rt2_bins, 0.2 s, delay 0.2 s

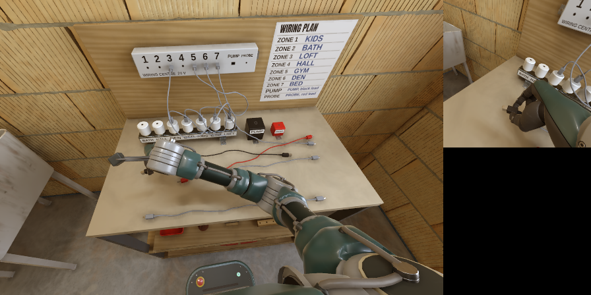R 458 188 83, -5 38 -92, 99 17 1, 3, tips 15 33 124, 16 58 126, 7 45 63, -10 41 57, -22 41 52. Base. Head -9 52. Camera 127 -12 583, 61 -9 -79, -15 -99 0

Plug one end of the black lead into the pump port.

0 127 95 132 112 113 149 255 128 129 128 128 128 128 128 128 128 128 129 127 128 128 128 128 128 128 128 128
